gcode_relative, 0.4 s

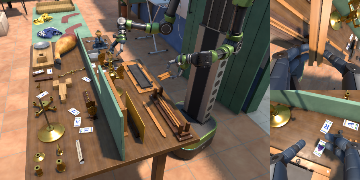R 520 -419 162, 60 6 -80, 11 -99 0, 43, tips 0 -30 146, 12 30 147, -12 30 147. L 442 102 221, 39 -43 -82, 10 -86 50, 27, tips 0 25 144, 12 -19 146, -12 -19 146. Base. Camera 1265 843 947, -47 -63 -62, -80 59 1

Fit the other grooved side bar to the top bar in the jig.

T1 G91 G1 X-8.7 Y-19.3 Z-14.1 A0.1 B4.8 C-2.4 S42.7
T2 G91 G1 X3.1 Y1.6 Z-2.0 A-2.7 B5.1 C0.9 S12.3
